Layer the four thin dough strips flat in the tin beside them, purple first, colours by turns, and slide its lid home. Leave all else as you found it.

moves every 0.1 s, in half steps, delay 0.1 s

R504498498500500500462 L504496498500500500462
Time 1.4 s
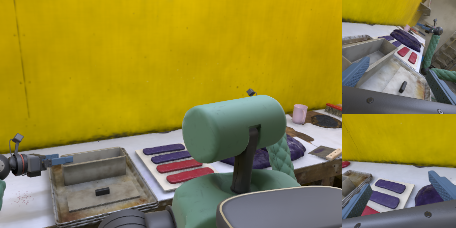C519 R562610583419522554556503583110e640710512 L416626496575515565566470431110e381709374

R508494494499498498500 L506482498501500502500
R517486489500496494500 L509462496500502504500
R530476483500492489500 L513432495499504507500
R542468476498488484500 L517408495498506510500
R548460474496484480500 L520390496496508512500
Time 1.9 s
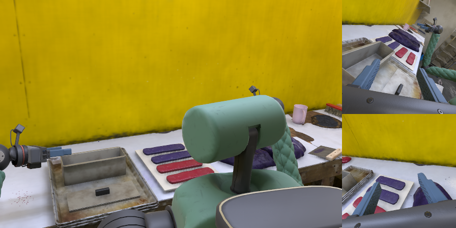C519 R566607581418528550552500585072e644707514 L417616495575518563566472430072e376702377

R548458474495482478500 L520386501497508514500
R540460477496482480500e532436530 L518398506497508514500
R534464484497486482500e522442528 L515412509497508514500
R528468489498488484500e516448524 L513426510496508512500
R524470490498488486500e521448519 L512434508498506512500
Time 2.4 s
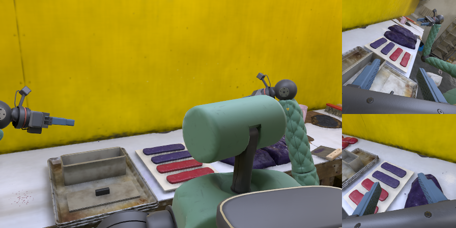C519 R576597576418544538539495592072e655690521 L421591497577530557563478426072e358670384

R520472492499490487500e530452514 L510446509498506510500e473396498
R516478496500492489500e535454507 L508458510498506510500e478412500
R514478496498492490500e535454505 L506460508499504509500e488444524
R514480498498492490500e532454504 L506462510499504509500e497480555
R514480498498492490500e531456502 L507464512498504510500e501496580
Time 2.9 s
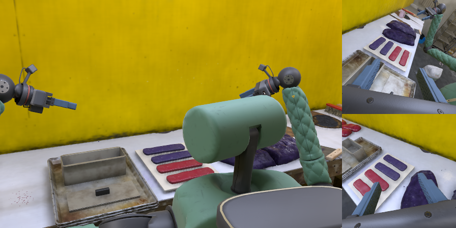C519 R580591575421554530531492595072e664676524 L423579500576538552561482423072e351646386

R513478499498490490500e530450505 L509462516498506510500e505496591
R511476500497490488500e526446506 L508460518498508512500
R512472502499490487500e525442507 L508460520496508512500
R512472502499490487500e522444506 L508460520497508514500
R512472504499490487500e516442508 L507460523497508514500
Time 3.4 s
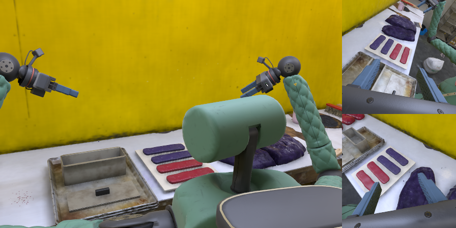C519 R582586575425562522521491597072e672662525 L424569505575548546558486420072e352642406

R509466507498488484500e497442519 L507458532496510517500
R508460514496484480500e478432531 L506456545494512522500
R502456521497482477500e482416529 L505454554494514526500
R498452527496480476500e490394524 L503458566493516531500
R496446532498480475500e489382520 L502462573492518534500
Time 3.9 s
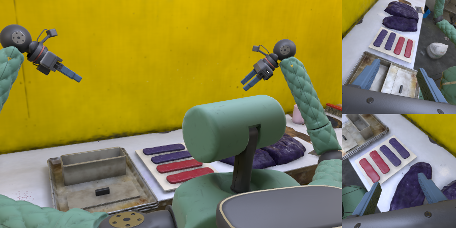C519 R583577580435575510506491599072e672643530 L425559517569564535551492414072e358631433

R489446537498482475500e478382520 L501470580492520534500e545414592
R484450539497482477500e470392517 L497482581492518534500e534404555
R480452541497482477500e459390517 L492490579493518531500e528400536
R478456541498484479500e463390509 L490496576495516530500e530408531
R473460546499486481500e464382502 L489502578495516530500e533408527
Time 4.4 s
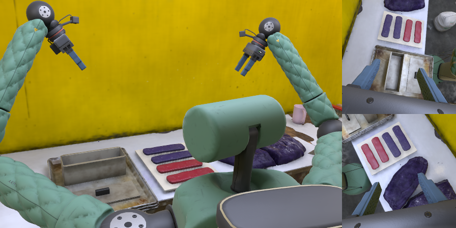C519 R579565591453588497487496599072e668612534 L424554538552583518536498407072e367607452

R472460546499486481500e459374495 L491508582493516531500e539400525
R478464541499488483500e456390494 L490508571495514526500e538410519
R482472529502492488500e459418495 L491508551497510519500e533434517
R489484515501496493500e470456500 L493506529500506511500e521464515
R495492504e480484504
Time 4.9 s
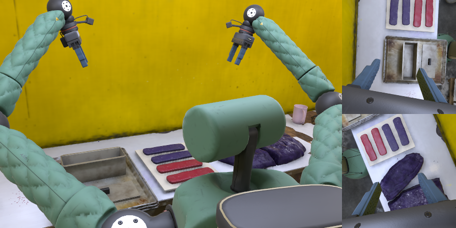C519 R574556601466594492476500597072e660583532 L422556556534594508524499403072e376583456

hold
R499498498
L502498499500500500500
hold
hold
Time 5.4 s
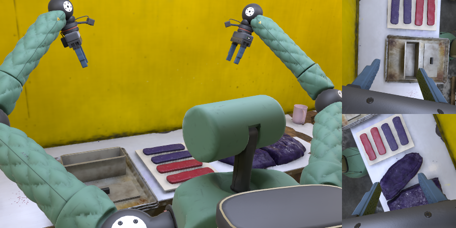C519 R573556602467594492476500597072e659580531 L421556557533594508524500403072e376582456

R502496495
hold
hold
hold
hold
B495497507
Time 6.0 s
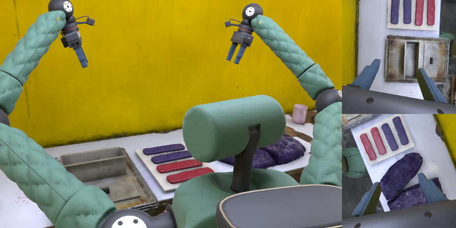C519 R573556601467594492476500597072e659581531 L421556557533594508524500403072e376582456

B486492523
B475485541
B469481550
L502492488 B467480551
B474485540
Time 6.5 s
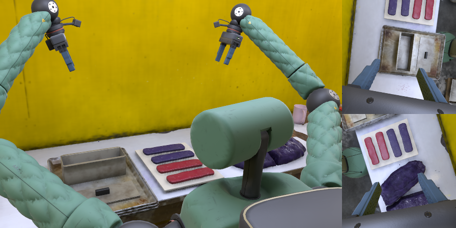C519 R558556596468594488466500594072e652580534 L412556536532594511534500406072e377581430

B486492523
hold
hold
hold
hold
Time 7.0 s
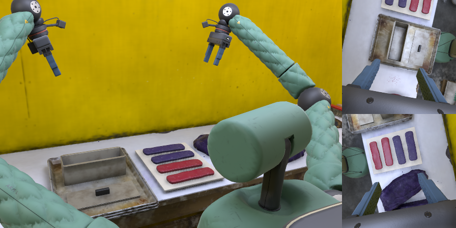C519 R547557592469594485459501591072e644581537 L406557521531594514541500409072e380582413

hold
hold
hold
hold
hold
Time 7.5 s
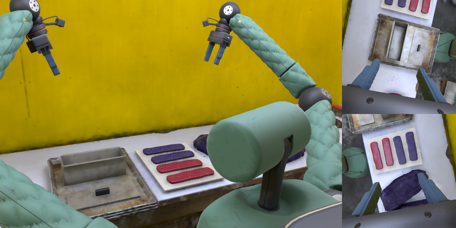C519 R548556589469594486459500591072e645581536 L406556518531594514541500409072e380582411

hold
R499510492e498500501 L518510501e503498507
R494528492e509498496 L535528511e503492501
R489550494499500503500e519498494 L555550527502500499500e504488500
R484564494e518510497 L567562537e505500511
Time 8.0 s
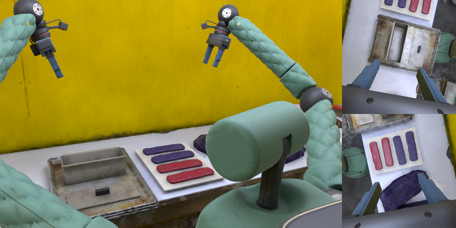C519 R547559589469594486459500591072e647580536 L409560520531594514541500409072e380581410

R482574492e513528505 L573572541501498497500e505520528
R481574491499500503500 L575574540e505530537
R481574491 L575576540501500497500e506532541
R480572489499498503500 L576570538501500497500
R479572487 L576572538
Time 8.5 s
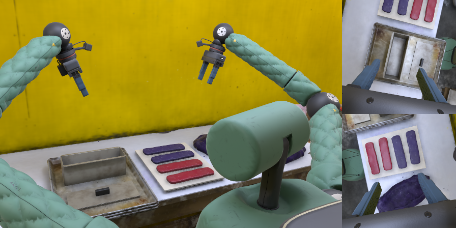C519 R542578588467593485459500591072e654586535 L428578531532593515541500409072e380584414

R480572489499500503500 L574570537501500497500
R478574489499500503500 L576574538503500497500
R479574491 L574574538e516534550
R478572489 L573572539e521538556
R480572489499500503500e497534508 L574574538501498497500e523546560
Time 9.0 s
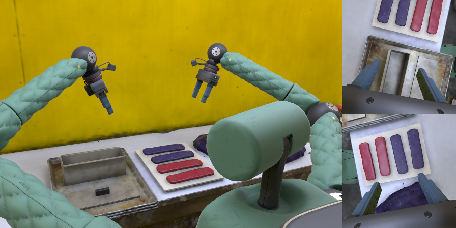C519 R536599586466593484458500591072e657596537 L448598542534593516542500409072e382591424

R480572489 L576574538
R480570489499498503500 L574570537501500497500
R478574488499498503500 L576574538501500497500
R478572489e488552512 L573574539
R478572489501500502500 L572574537503500497500
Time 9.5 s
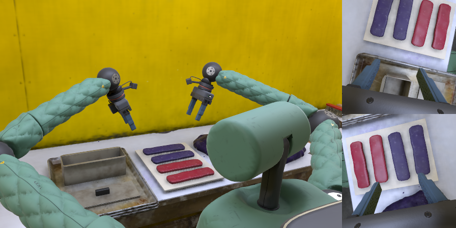C519 R531619584464592483457500590072e658605538 L468619553536592516542500409072e388600437

R480576489 L571574536
R485576491499500503500 L568578533
R489578494 L567580531502498499500e537540552
R494580496 L562580529e534540546
R496578495 L553576523e536538546
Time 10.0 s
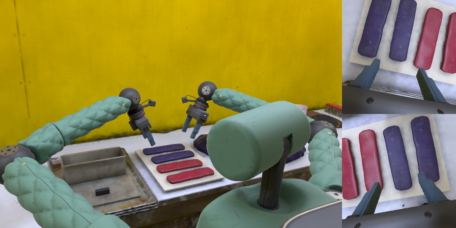C519 R526640582463591482457500590072e659616539 L487640563537591517543500410072e396609450

R500562496 L542562517
R501544497e495526504 L526544511
R501516497e493510503 L512516504
Re489506505 L504504498
hold
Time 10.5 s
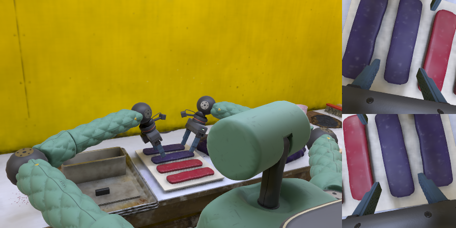C519 R526655582463591482457500590072e661622538 L496655568537591518543500410072e401614456

hold
hold
hold
R497496497 L498494496
R497494497 L498492494
hold
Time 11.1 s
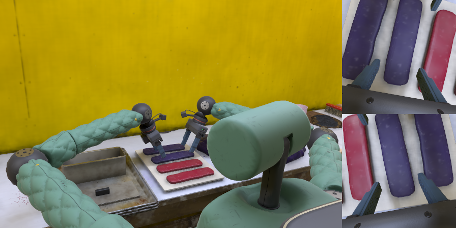C519 R526655582463591482457500590072e660622538 L496655568537591518543500410072e401614456

hold
hold
R499498498
R497502497 L501502497
R493506494 L504506498
R493506494 L504508498
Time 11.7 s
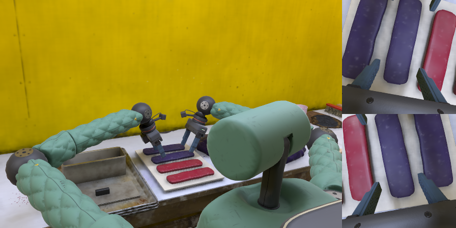C519 R526655582463591482457500590072e660622538 L496655568537591518543500410072e401614456

R495506493 L504506498
R495506493 L504506498
R495506493 L504506500
R496506495 L504506500
R496506495 L504506498
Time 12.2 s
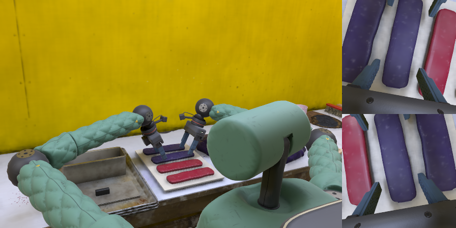C519 R525658581463591482457500590072e660623539 L498657568537591518543500410072e402616457

R494506496 L504506498
R493506494 L504506498
R495506493 L504508498
R496506495 L504508498
R497506497 L504506498
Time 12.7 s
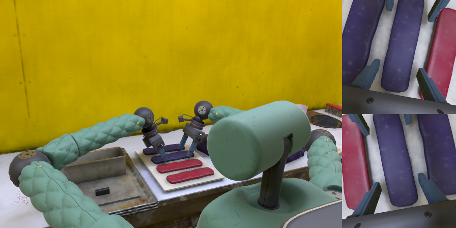C519 R523660580463591482457500590072e659624539 L499660568537591518543500410072e402617457

R497508497 L501506497
R498508496 L499508498
R499508498 L499508498
R501506497 L501506497
R501506497 L500506496
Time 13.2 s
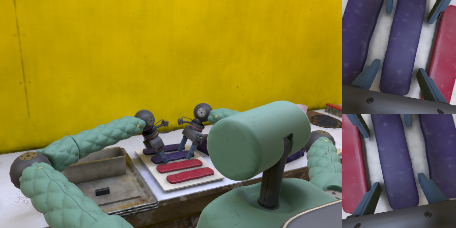C519 R523663580463591482457500590072e659625539 L499663569537591518543500410072e402618458

R499496498 L498496496
hold
hold
hold
hold
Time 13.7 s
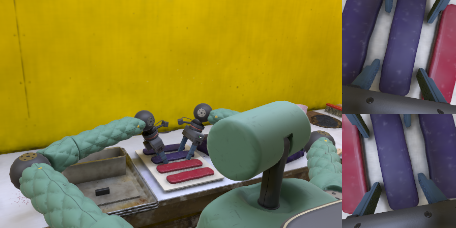C519 R523663580463591482457500590072e659626539 L499663568537591518543500410072e402619458

hold
R500496496500500500466 L499496498500500500466
hold
hold
hold
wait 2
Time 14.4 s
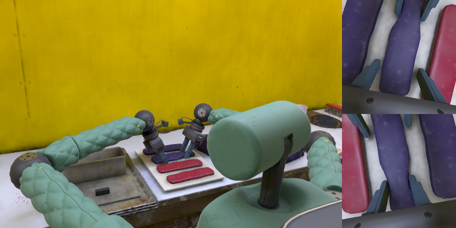C519 R523663580462591482457500590039e659626539 L499663569537591518543500410072e402619458

hold
hold
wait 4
R499498498500500500495 L501498497500500500495
hold
hold
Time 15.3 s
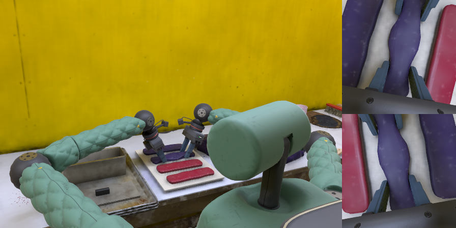C519 R523663580462591482457500590039e659626539 L499663569537591518543500410038e402619458

hold
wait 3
R497480497 L497480497
R494458496502500499497 L492458497500500500497
R483432490 L482432492
R472414484 L472418485
